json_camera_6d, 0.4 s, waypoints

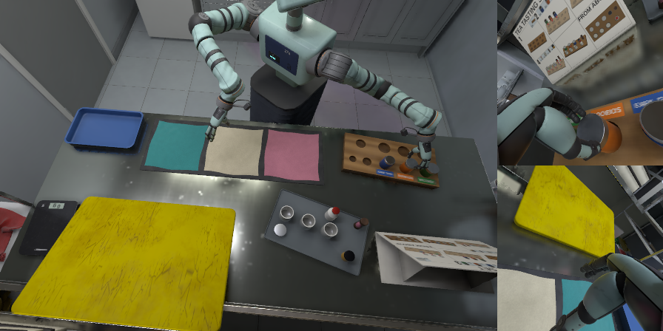R -118 -137 1024, -1 44 90, -68 66 -33, 81, tips 13 -10 103, 18 89 104, 3 90 105. L 713 -17 1096, -1 44 90, -35 -84 40, 39, tips 12 -13 105, 18 -65 105, 3 -64 105. Base. Camera 1055, 1 -44 -90
{"right": {"position": [-0.118, -0.137, 1.024], "rotation": [0.733, 0.616, -0.288, -0.680, 0.655, -0.329], "gripper": 0.081, "thumb": [0.013, -0.010, 0.103], "index": [0.018, 0.089, 0.104], "middle": [0.003, 0.090, 0.105]}, "left": {"position": [0.713, -0.017, 1.096], "rotation": [-0.936, 0.312, -0.161, -0.351, -0.844, 0.405], "gripper": 0.039, "thumb": [0.012, -0.013, 0.105], "index": [0.018, -0.065, 0.105], "middle": [0.003, -0.064, 0.105]}, "base": [0.000, 0.000, 0.000]}

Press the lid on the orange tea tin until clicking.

{"right": {"position": [-0.118, -0.137, 1.024], "rotation": [0.733, 0.617, -0.287, -0.680, 0.655, -0.329], "gripper": 0.081, "thumb": [0.013, -0.010, 0.103], "index": [0.018, 0.089, 0.104], "middle": [0.003, 0.090, 0.105]}, "left": {"position": [0.713, -0.017, 1.096], "rotation": [-0.936, 0.312, -0.161, -0.351, -0.845, 0.405], "gripper": 0.027, "thumb": [0.013, -0.019, 0.105], "index": [0.018, -0.058, 0.105], "middle": [0.003, -0.060, 0.105]}, "base": [0.000, 0.000, 0.000]}
